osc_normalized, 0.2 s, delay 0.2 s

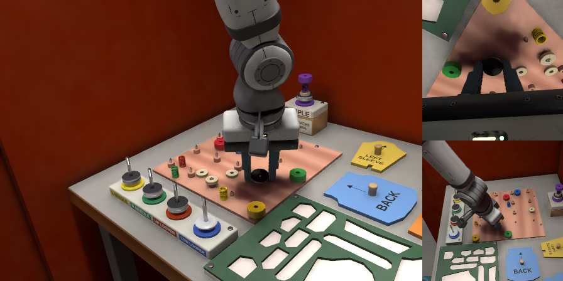R 559 -166 22, 27 7 -96, -18 98 2, 30. Base. Camera 7 -243 368, 86 25 -45, 23 -97 -9

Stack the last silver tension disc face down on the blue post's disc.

[-0.098, 0.036, 0.144, 0.013, 0.064, -0.169, 0.63, 0.000, 0.000, 0.000]
